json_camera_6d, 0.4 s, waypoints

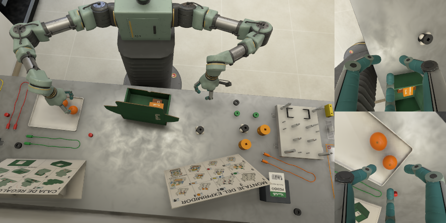R -532 -38 1079, -2 30 95, 100 2 2, 66, tips 0 -41 147, 35 21 147, -36 21 147. L 196 -98 1073, -3 43 90, 27 87 -40, 44, tips 0 30 147, 26 -15 147, -26 -15 147. Base. Camera 1149, 2 -30 -95
{"right": {"position": [-0.532, -0.038, 1.079], "rotation": [0.011, -0.953, 0.302, 1.000, 0.017, 0.017], "gripper": 0.066, "thumb": [0.000, -0.041, 0.147], "index": [0.035, 0.021, 0.147], "middle": [-0.036, 0.021, 0.147]}, "left": {"position": [0.196, -0.098, 1.073], "rotation": [0.962, -0.234, 0.144, 0.273, 0.873, -0.404], "gripper": 0.044, "thumb": [0.000, 0.030, 0.147], "index": [0.026, -0.015, 0.147], "middle": [-0.026, -0.015, 0.147]}, "base": [0.000, 0.000, 0.000]}

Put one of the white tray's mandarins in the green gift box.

{"right": {"position": [-0.534, -0.010, 1.164], "rotation": [0.011, -0.953, 0.302, 1.000, 0.017, 0.017], "gripper": 0.066, "thumb": [0.000, -0.041, 0.147], "index": [0.035, 0.020, 0.147], "middle": [-0.036, 0.021, 0.147]}, "left": {"position": [0.196, -0.098, 1.073], "rotation": [0.961, -0.233, 0.145, 0.273, 0.873, -0.404], "gripper": 0.044, "thumb": [0.000, 0.030, 0.147], "index": [0.027, -0.015, 0.147], "middle": [-0.026, -0.015, 0.147]}, "base": [0.000, 0.000, 0.000]}
